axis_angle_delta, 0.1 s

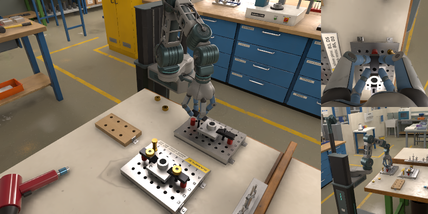R 401 -268 104, -1 0 -100, 61 79 -1, 35, tips 0 -27 156, 27 0 156, 0 27 156, -27 0 156. Base. Camera 838 -917 703, -57 56 -60, 70 72 0

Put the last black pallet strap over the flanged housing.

position: 0.0 0.0 -0.5; gripper: 2.0; thumb: 0.0 1.8 -0.8; index: -3.1 0.2 -1.7; middle: 0.0 -3.1 -1.7; ring: 3.1 0.2 -1.7
base: 0.0 0.0 0.0
